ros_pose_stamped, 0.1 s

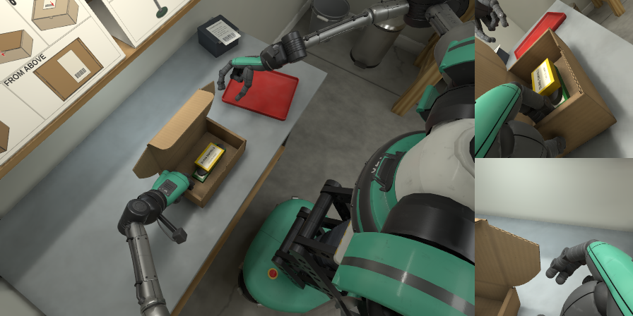R 517 -138 148, 8 58 -81, 99 -11 2, 46, tips 15 16 124, 24 77 126, 6 77 125, -10 40 66, -21 39 60. L 470 171 45, 10 -17 -98, -1 98 -18, 3, tips 15 -41 123, 25 -59 124, 5 -60 124, -10 -43 56, -22 -42 51. Base. Camera 227 320 814, 20 -38 -90, -83 -55 5
right_pose: {position: {x: 0.5169, y: -0.1383, z: 0.1479}, orientation: {x: -0.707, y: -0.639, z: -0.232, w: 0.197}}
right_gripper: {position: 0.0457}
right_thumb: {thumb_x: 0.0147, thumb_y: 0.0164, thumb_z: 0.1242}
right_index: {index_x: 0.0239, index_y: 0.0769, index_z: 0.1258}
right_middle: {middle_x: 0.0063, middle_y: 0.0773, middle_z: 0.1252}
right_ring: {ring_x: -0.0098, ring_y: 0.0403, ring_z: 0.0659}
right_little: {little_x: -0.0210, little_y: 0.0388, little_z: 0.0597}
left_pose: {position: {x: 0.4696, y: 0.1711, z: 0.0447}, orientation: {x: -0.010, y: 0.995, z: -0.088, w: 0.048}}
left_gripper: {position: 0.0034}
left_thumb: {thumb_x: 0.0152, thumb_y: -0.0409, thumb_z: 0.1233}
left_index: {index_x: 0.0246, index_y: -0.0589, index_z: 0.1244}
left_middle: {middle_x: 0.0047, middle_y: -0.0597, middle_z: 0.1240}
left_ring: {ring_x: -0.0098, ring_y: -0.0432, ring_z: 0.0557}
left_little: {little_x: -0.0215, little_y: -0.0420, little_z: 0.0511}
base: {forward: 0.0000, left: 0.0000, turn_left: 0.000}

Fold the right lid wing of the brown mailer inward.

right_pose: {position: {x: 0.5461, y: -0.1538, z: 0.1406}, orientation: {x: -0.709, y: -0.598, z: -0.287, w: 0.238}}
right_gripper: {position: 0.0454}
right_thumb: {thumb_x: 0.0148, thumb_y: 0.0164, thumb_z: 0.1246}
right_index: {index_x: 0.0239, index_y: 0.0770, index_z: 0.1258}
right_middle: {middle_x: 0.0063, middle_y: 0.0776, middle_z: 0.1258}
right_ring: {ring_x: -0.0099, ring_y: 0.0405, ring_z: 0.0659}
right_little: {little_x: -0.0207, little_y: 0.0387, little_z: 0.0597}
left_pose: {position: {x: 0.4687, y: 0.1692, z: 0.0330}, orientation: {x: -0.009, y: 0.995, z: -0.087, w: 0.044}}
left_gripper: {position: 0.0000}
left_thumb: {thumb_x: 0.0195, thumb_y: -0.0720, thumb_z: 0.1073}
left_index: {index_x: 0.0214, index_y: -0.0441, index_z: 0.1186}
left_middle: {middle_x: 0.0049, middle_y: -0.0462, middle_z: 0.1176}
left_ring: {ring_x: -0.0100, ring_y: -0.0428, ring_z: 0.0557}
left_little: {little_x: -0.0211, little_y: -0.0419, little_z: 0.0514}
